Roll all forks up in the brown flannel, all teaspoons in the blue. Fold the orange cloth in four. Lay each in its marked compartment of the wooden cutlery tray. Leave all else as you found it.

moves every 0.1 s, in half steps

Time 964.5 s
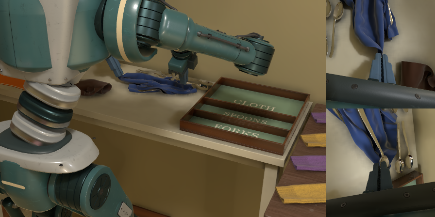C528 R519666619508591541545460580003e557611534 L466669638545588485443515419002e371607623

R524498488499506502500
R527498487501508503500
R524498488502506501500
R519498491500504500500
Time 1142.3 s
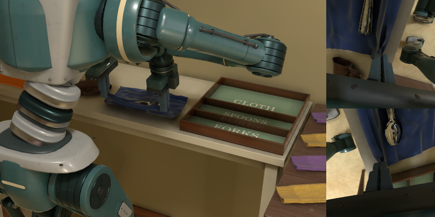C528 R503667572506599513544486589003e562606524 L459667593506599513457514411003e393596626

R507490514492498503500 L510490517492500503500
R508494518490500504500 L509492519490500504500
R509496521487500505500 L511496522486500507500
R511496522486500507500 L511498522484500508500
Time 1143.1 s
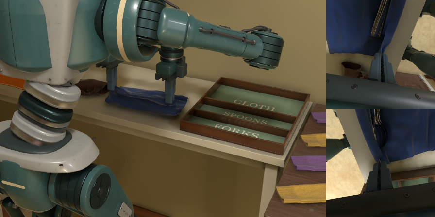C528 R506665580498600495544505590003e561604529 L462665601498600495456495410003e393595627

hold
L499500502500500500500
hold
hold
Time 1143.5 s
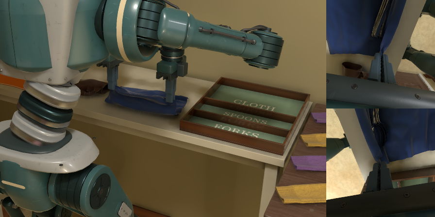C528 R507664580497600494544507590003e561604530 L463664602497600494456493410003e393595627

R501502503497500501500 L501502503497500501500
R502504505494500504500 L502504505494500504500
R506506511490500504500 L504506510491500507500
R507506514487500505500 L507506514489500506500
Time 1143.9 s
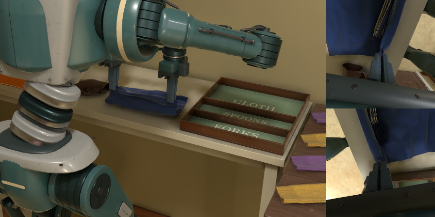C528 R508665582494599488544513589003e560605531 L463665603494599488456487411003e394596626

R507506514486500507500 L509506515486500507500
R507506514486500507500 L509506515486500507500
R507506514489500506500 L507508514487500505500
R505508513490500504500 L504508510488500504500
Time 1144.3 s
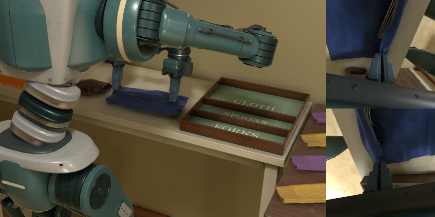C528 R509667585489597478543524587003e559606535 L465667606489597478457476413003e397598625

R504508510490500504500 L504508510490500504500
R505510509490500504500 L504510510490500504500
R505510509490500504500e493498517 L505512509490500504500
R505510509490500504500 L504512506491500505500
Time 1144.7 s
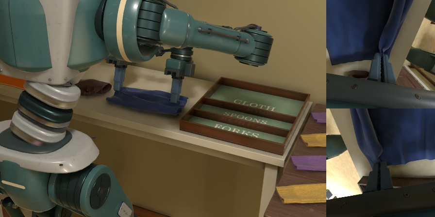C528 R510669587486595471542532585003e557606539 L466669608487595471458468415003e400600624

R505510509491502505500 L503510508491500505500
R504510506491500505500 L502510505491500505500
R502510505490500504500 L502512505491500505500
R500510504490500504500 L501512503491500505500
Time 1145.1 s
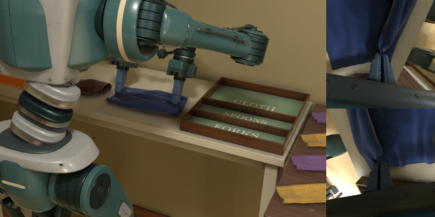C528 R511671589482591464540541582003e555607542 L467672610482592464460460418003e403603623

R503510503492500503500 L501508503492500503500
R504506502495500502500 L501506503495500502500
hold
hold
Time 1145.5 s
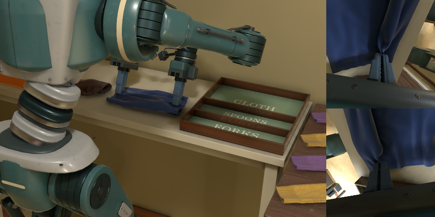C528 R511672589481590461540544581003e553608544 L467673610481590461460457419003e405604622

L500500500
hold
hold
hold
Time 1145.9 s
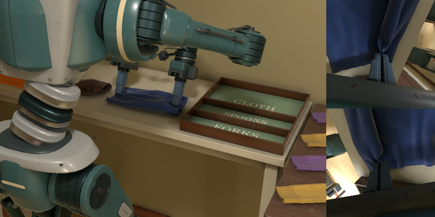C528 R511672589481590461540544581003e553608544 L467673610481590461460457419003e405604622

R500502500497500501500 L500502500497500501500
R500504500 L500504500495500502500
R500506500495500502500 L500506500494500504500
R500508500492500503500 L502506501494500504500
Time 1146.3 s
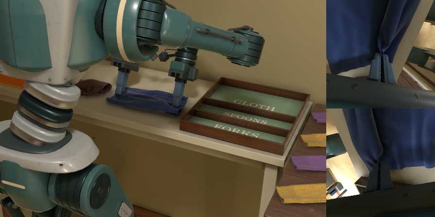C528 R511673589479588458539547579003e553609544 L467674610479588458461453421003e406605621

R500510500491500505500 L502508501492500503500
R500508500491500505500 L500508500491500505500
R501506503492500503500 L500506500494500504500
R501504503 L499504502495500502500
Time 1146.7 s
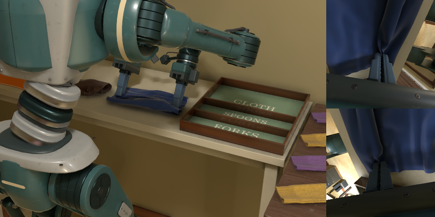C528 R511675589476585453538553576003e551610547 L467675610477585453463448423003e409607620

R500502500
hold
hold
hold
hold
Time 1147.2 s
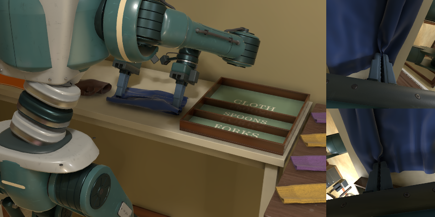C528 R511675589477585453538553576003e550611547 L467675610477585452463447424003e410607619

hold
R500500500500500500510 L500500500500500500504
R500500500500500500504
R500500500500500500505 L500498500500500500505
R501500503 L501498503
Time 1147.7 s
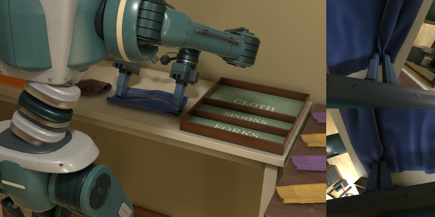C528 R511675589477585453538553576007e550611547 L467675610477585452463447424009e410607619

R501498503500500500504 L503498503
R500496504 L503498503
R502494505 L502494505502500501503
R504490506501500498500 L501488507503500499500e500486506
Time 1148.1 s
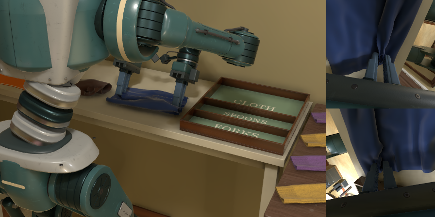C528 R512674590477585453538553576011e550610547 L467674611477585453463447424012e410607619

R506484507503502497500 L501484507503498499500
R506480507503502497500 L501482509505498498500
R505480509506502496503 L502480512507498499500
R506482511507504494500 L501482513509496499500
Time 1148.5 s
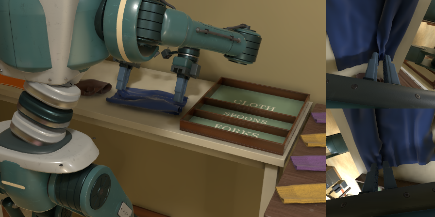C528 R513671591478586455540550577012e551608547 L468671613478587455463450422012e409603621

R508484512507506494504 L501484513509494499506
R507488514508510490500 L503488514513490499500
R508490516512514487504 L505490515518486499510
R508490518513520484500 L504490517520480498500
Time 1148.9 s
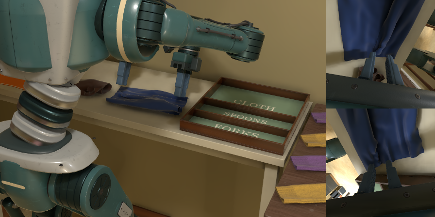C528 R514667595482591463549541577023e553606546 L468668616482591463469460414022e406600623

R509490521516524483503 L504492517522476498504
R509492521516526483500 L504494517524474499500
R508494518516528483503 L506496518522472498500
R506498518513526484500 L504498517520474499500e489482506
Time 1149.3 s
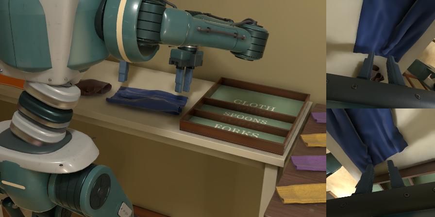C528 R516665599488597477568524569029e555604544 L469666620489597477487476404026e402597625

R506500518512526487500e506490496 L502500516518474499504e491484505
R506504518513528490500 L505502515517474496500e490490504
R506508518513528490504 L505508513517474496500
R505512515513528490500 L505510513515472495500
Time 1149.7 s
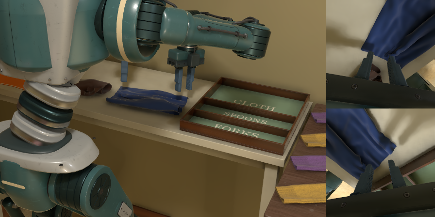C528 R518666603493599488583512555033e556603543 L470667623495599489506489401030e400594626

R505512515513528490500 L503510514515472495504
R505512515512526492500 L502512512512474496500
R504512512511524494503 L503512510510478496500
R503510510509518495500 L501508507508484497500
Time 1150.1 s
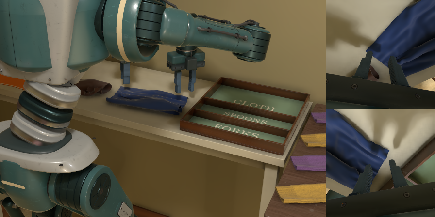C528 R519669606498600498593502537036e556605542 L471669626499600498526498403034e398595626

R501506507505512498500 L502504505505490498500
L501502503502494501500
L500502500
L500500500500500500500
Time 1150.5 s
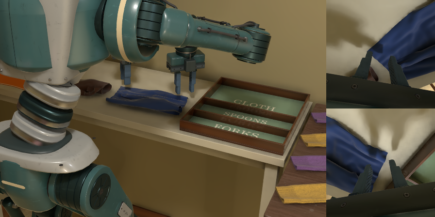C528 R519670607499600500595501532036e556605542 L471670627500600500531500405034e399595626

L500500500
hold
hold
hold
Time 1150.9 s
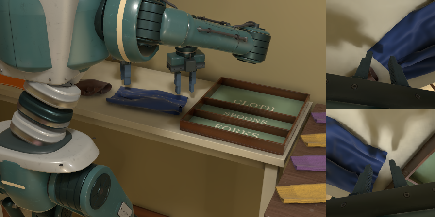C528 R519670607499600500595501532036e556605542 L471670627500600500531500405034e398595626

hold
hold
R498508506501498498497 L496508505500496500500
R497518512501494498495 L492518510500492500497
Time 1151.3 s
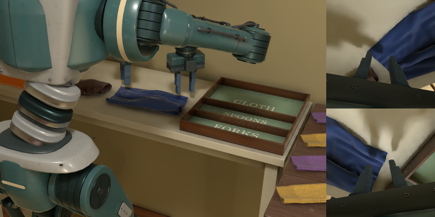C528 R519670607500600501594500533032e555606542 L471670627500600500532500405034e398596626

R497524514498492499500 L488524513500492500500
R497524512500494500500 L488524513500492500500
R497520507500496500500 L494518508
R499514502 L499514502
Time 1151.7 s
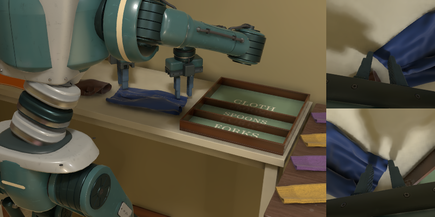C528 R518675610500600500593500537031e553608544 L469675630500600500537500407031e397598625

R502510501 L501512498
R500510500 L500510500
R500508500 L500508500
R500506500
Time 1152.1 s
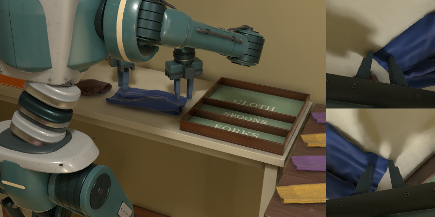C528 R518677610500600500593500537031e553609544 L469677630500600500537500407031e397599625

hold
hold
hold
R500500500500500500497 L500502500500500500497
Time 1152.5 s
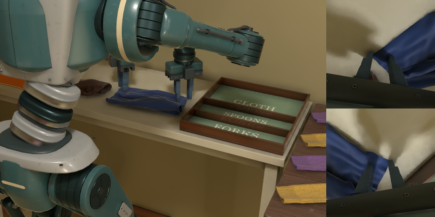C528 R518678610500600500593500537031e553609544 L469677630500600500537500407031e397599625

R498500499 L501502498
R494500498500500500497 L500502494500500500497
R493500497500500500497 L501502492
R494500498 L502502494500498500497
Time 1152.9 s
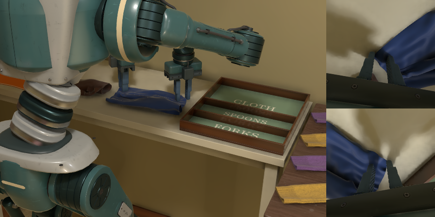C528 R517678609500600500593500537025e553609544 L469677629500600500537500407025e397599625

R494500498500500500497 L502502494
R494500500 L502502494500500500497e506494500
R494500500500500500497 L503502493
R494502498 L503502493500500500497
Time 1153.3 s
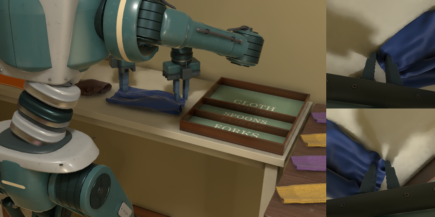C528 R516677609500600500593500537019e552609545 L470677628500600501537501407019e398599625

R494502498500500500497 L503502493
R494500498 L502502494498500499497
R496500498500500500497 L502502496
L501502498500500500497
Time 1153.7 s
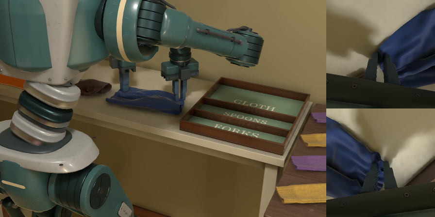C528 R515678609500600500593500537013e552609545 L470677627500600500537500407013e398599625

R500500500500500500497
L500502500500500500497
R500500500500500500497
L500502500500500500497
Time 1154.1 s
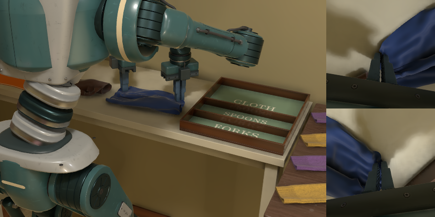C528 R515678609500600500593500537003e552609545 L470677626500600500538500407005e398599625

R502500501499500502497
hold
hold
hold
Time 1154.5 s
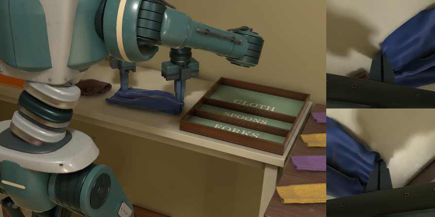C528 R515677609500600500593500537002e552609545 L470677626500600500538500407002e398599625

L500502500500500500507
R500502500500500500507
hold
hold
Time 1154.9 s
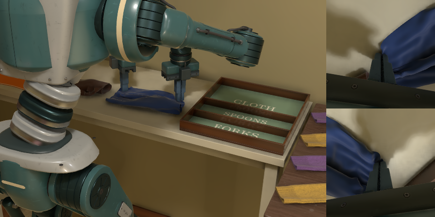C528 R515678609500600500593500537002e552609545 L470677626500600500538500407002e398599625

hold
hold
hold
hold
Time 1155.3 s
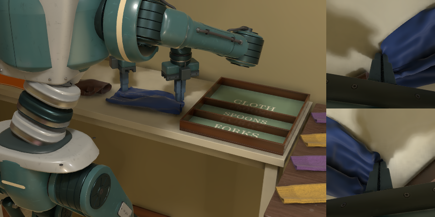C528 R515678609500600500593500537002e552609545 L470677626500600500538500407002e398599625

hold
R500498500502498501500 L500500500498504499500
R498494499503496503500 L500496500497506497500
R499490497504494506500 L501490498499510493500
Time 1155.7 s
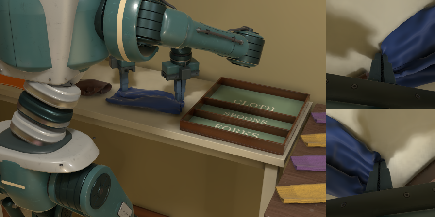C528 R515677609499600501592501539002e553609544 L470677626501600499535499406002e398599625

R499486497507490509500 L500486496497514490500
R498482495508488512500 L500482496496516488500
R498480495507486514500 L499480493495518487500
R498480495507486514500 L498480495495520487500
